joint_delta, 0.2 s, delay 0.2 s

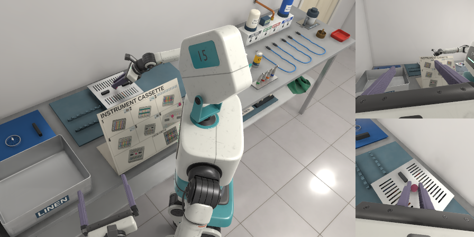R joints 108 95 -121 112 -118 40 32, 502 -487 944, 67 -3 -74, -4 -100 0, 23. L joints 8 34 44 123 -61 91 -18, 362 262 1197, 42 -90 -7, -88 -43 22, 128. Torso joints 387. Base. Camera 180 764 2093, -2 -68 -73, -99 -9 11

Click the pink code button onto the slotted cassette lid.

R496498496499491492508477
